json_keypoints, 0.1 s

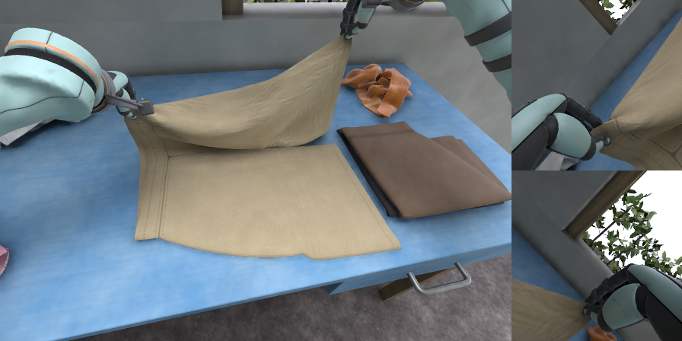R 672 -293 1051, 28 0 -96, 96 0 28, 0, tips 15 37 102, 18 49 106, 5 46 104. L 630 122 936, 23 0 -97, -97 0 -23, 0, tips 16 -37 102, 18 -52 106, 1 -49 104. Base. Head -11 34. Camera 226 -18 1232, 62 -16 -77, -19 -98 6
{"right": {"points": [638.2, -293.5, 1166.2, 662.2, -293.1, 1048.2, 681.4, -293.1, 1053.8], "thumb": [15.3, 37.1, 102.2], "index": [17.9, 48.6, 105.9], "middle": [5.1, 45.8, 104.4]}, "left": {"points": [602.3, 122.2, 1053.0, 620.0, 121.9, 933.9, 639.9, 121.8, 938.6], "thumb": [15.7, -37.2, 102.5], "index": [17.7, -51.8, 106.3], "middle": [1.1, -48.8, 104.3]}, "base": [0.0, 0.0, 0.000], "head": [-0.200, 0.601]}

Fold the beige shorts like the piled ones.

{"right": {"points": [662.1, -293.1, 1153.9, 689.0, -293.3, 1036.5, 708.1, -293.2, 1042.6], "thumb": [18.9, 69.4, 79.9], "index": [15.6, 19.5, 89.2], "middle": [4.3, 34.0, 97.5]}, "left": {"points": [614.5, 125.3, 1052.8, 635.2, 125.5, 934.2, 654.6, 125.4, 939.2], "thumb": [18.9, -70.2, 80.2], "index": [15.7, -20.9, 88.9], "middle": [3.7, -36.4, 97.6]}, "base": [0.2, 0.0, 0.000], "head": [-0.198, 0.602]}
